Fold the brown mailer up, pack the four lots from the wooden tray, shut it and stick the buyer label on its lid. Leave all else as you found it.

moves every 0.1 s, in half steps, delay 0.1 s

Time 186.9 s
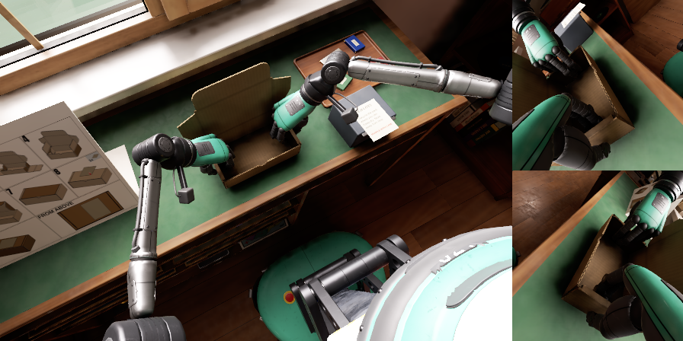C569 R511666342502600505409504458011t515536625i522562624m506563623r490543555l478542551e606601322 L465668319495600503411497454011t516467624i523441624m506441624r490457556l478458551e453609228

R499432496494504502500t500480499i501515501m500515501r500499504l501498503 L500432494498492494500t499513500i501489501m500489501r500502506l500501503
R500412497493504504500t500476499i501519501m500519501r500498507l501499505 L499412493496490493500i501492501m500492501r500501504l501502506
R507414499494506502500t500481500i500519500m500519501r500499504l500499503 L499414490495488491500t500504500r500503504l500501503
R540434511496522501500t500486501i500516500m500516501r500501503l500500502 L487432482491474489500t500499500i500499500r500502504l500500503
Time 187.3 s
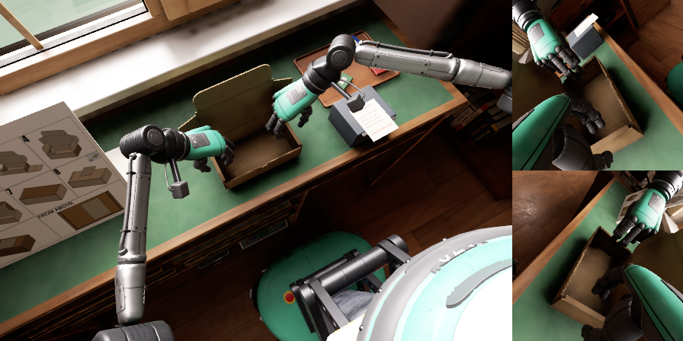C569 R510653341500600502408501460052t515514624i524581625m507581625r490541561l478539556e609599323 L465655318498600501413499450034t515479624i524430625m506430625r490459561l478460556e450607226

R579454525497542500500t500493501i500508500m500508500r500500502l500500502 L479456468490462488500m500499500l500500502
R602468532499554498500i500501500m500501500r500500502l501500502 L474470459487454487500
R605470532500554500500i500497500m500498500e613460479 L472472458486452486500r500500502l501500501
R594474541500554500500i500498500r500499501l501500502 L472472461487452485500l501500501
